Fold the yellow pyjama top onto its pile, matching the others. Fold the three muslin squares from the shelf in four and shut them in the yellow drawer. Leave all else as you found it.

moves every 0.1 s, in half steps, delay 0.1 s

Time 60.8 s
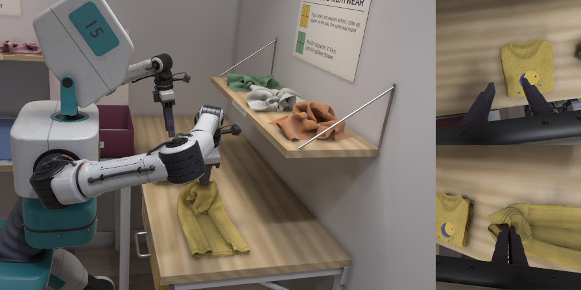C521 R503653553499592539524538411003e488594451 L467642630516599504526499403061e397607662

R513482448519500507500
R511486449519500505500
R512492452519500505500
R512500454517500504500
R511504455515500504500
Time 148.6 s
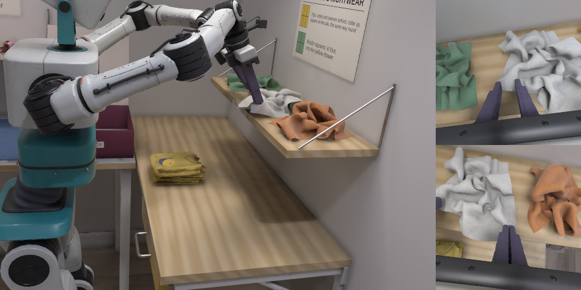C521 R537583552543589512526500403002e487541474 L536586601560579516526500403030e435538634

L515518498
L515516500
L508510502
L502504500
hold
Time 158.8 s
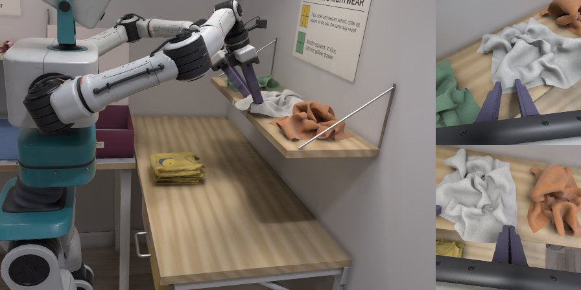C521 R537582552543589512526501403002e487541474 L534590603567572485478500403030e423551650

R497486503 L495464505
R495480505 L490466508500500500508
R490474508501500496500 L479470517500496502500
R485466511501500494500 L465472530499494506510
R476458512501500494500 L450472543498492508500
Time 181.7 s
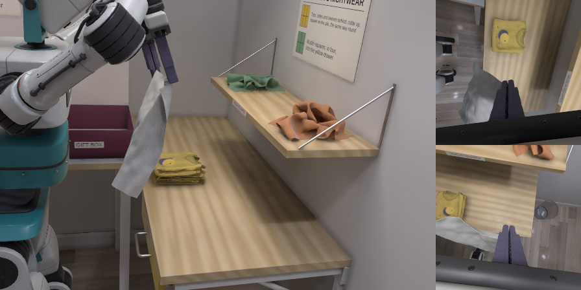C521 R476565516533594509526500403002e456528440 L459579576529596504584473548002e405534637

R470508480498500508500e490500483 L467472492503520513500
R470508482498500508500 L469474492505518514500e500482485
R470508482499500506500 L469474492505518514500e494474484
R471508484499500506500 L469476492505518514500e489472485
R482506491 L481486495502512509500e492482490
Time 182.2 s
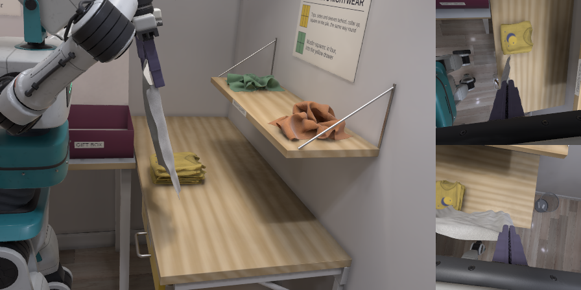C521 R468568511528596507526500403002e453527435 L450571574517598503594483530002e404530634

hold
hold
hold
hold
hold
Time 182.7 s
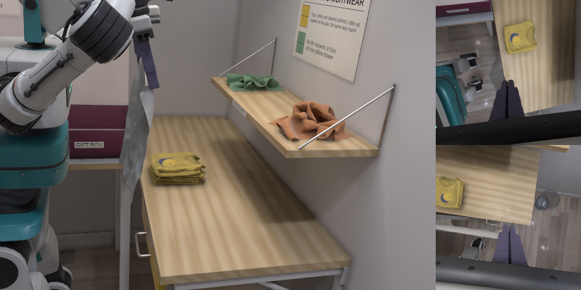C521 R466568510526596507526500403002e453527434 L448570573513599503596486525002e403528632

L500500500
hold
hold
hold
hold
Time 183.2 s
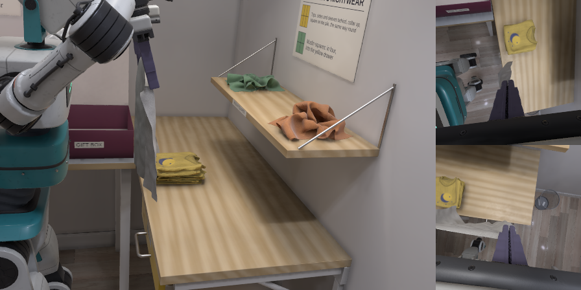C521 R466568510526596507526500403002e453527434 L448570573513599503596486525002e403528632

hold
hold
hold
hold
hold
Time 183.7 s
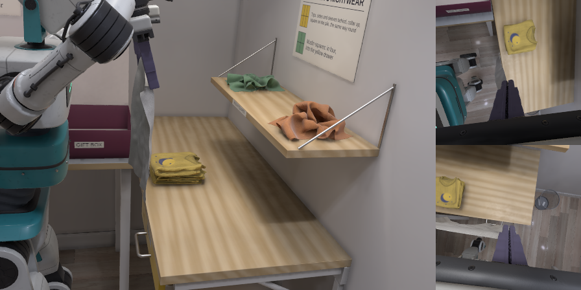C521 R466568510526596507526500403002e453527434 L448570573513599503596486525002e403528632

hold
hold
hold
hold
hold
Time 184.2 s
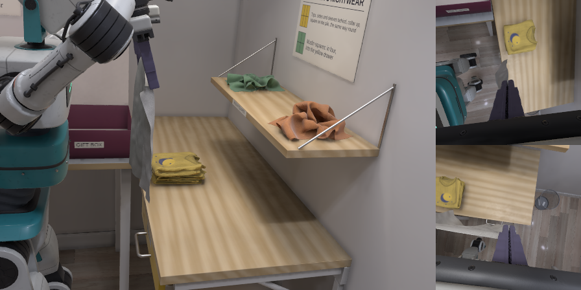C521 R466568510526596507526500403002e453527434 L448570573513599503596486525002e403528632

hold
hold
hold
hold
hold
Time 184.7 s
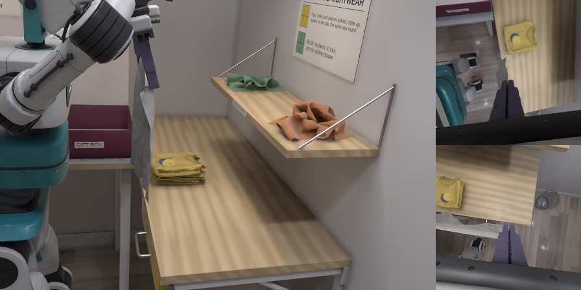C521 R466568510526596507526500403002e453527434 L448570573513599503596486525002e403528632

hold
hold
hold
hold
hold
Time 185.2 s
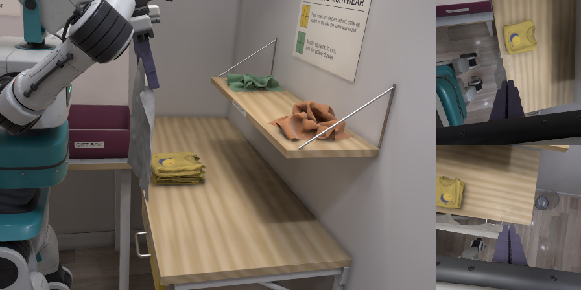C521 R466568510526596507526500403002e453527434 L448570573513599503596486525002e403528632

hold
hold
hold
hold
hold
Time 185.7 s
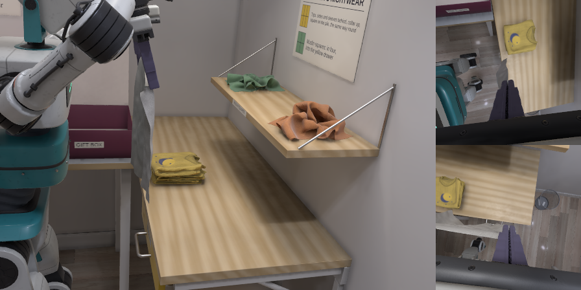C521 R466568510526596507526500403002e453527434 L448570573513599503596486525002e403528632

hold
hold
hold
hold
hold
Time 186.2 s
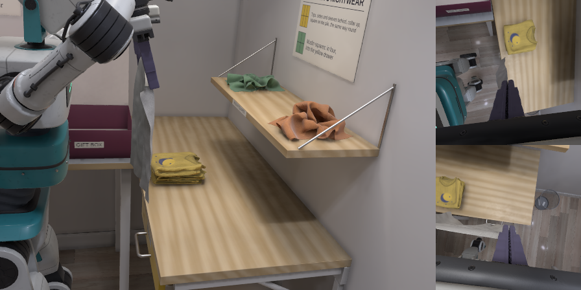C521 R466568510526596507526500403002e453527434 L448570573513599503596486525002e403528632

hold
hold
hold
hold
R494498500500500502500 L493502502510500502500e498482485
R487498503499500504500 L486506505519500507500e495466470
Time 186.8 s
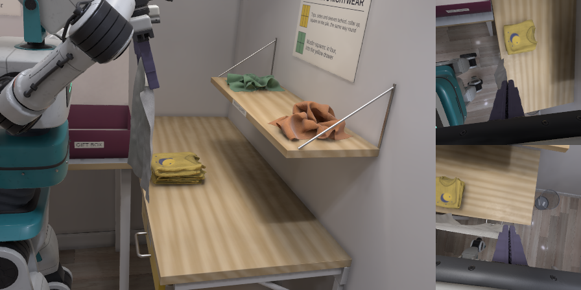C521 R466568510526596507526500403002e453527434 L448570573513599503596486525002e403528632

R483498502499500504500 L484506504523498508500e493460463
R483498504499500506500 L486506507523498508500e492462461
R483496504499500506500 L484506506522500510500e492462461
R484496504499500506500 L486506507520500509500e491466463
R489498501 L491504504e494480476
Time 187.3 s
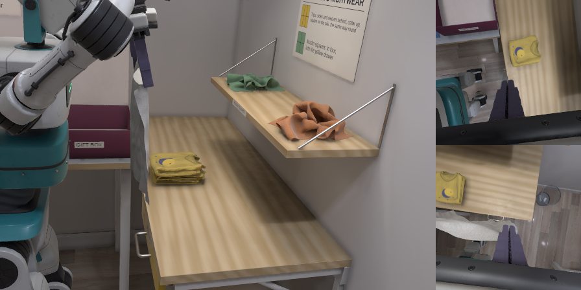C521 R461567511522597506526500403002e453525436 L444571575505597524597489523002e401516621

L498500501504500501500
hold
L500500500
hold
hold
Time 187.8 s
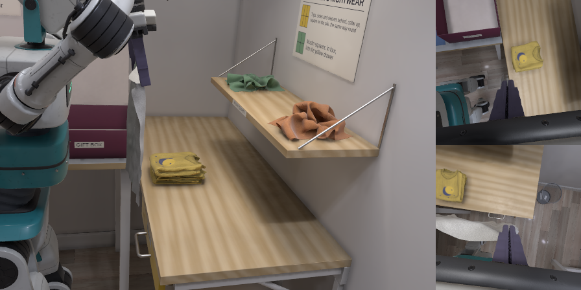C521 R460567511521598505526500403002e452525436 L443572575504596528597490523002e401515620

hold
hold
R500504500 L500504500
R500514500e502516500 L500514500e500514500
R500526500e500530500 L500526500e500528500
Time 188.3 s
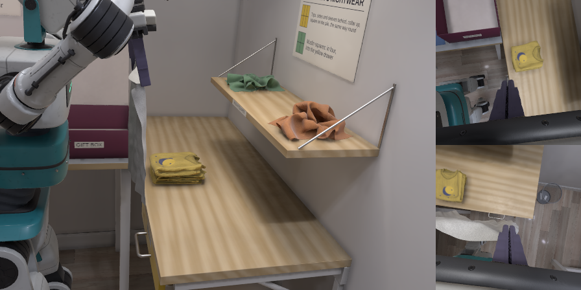C521 R460568511521598505526500403002e453527436 L443572575504596528597490523002e401516620

R502536500e500538500 L500536500e500538500
R500544500e500542498 L500544500e502542500
R500554500e503546497 L500554500e503544503
R500550500e503544497 L500548500e501542502
R500538500e500540500 L500538500e500540500
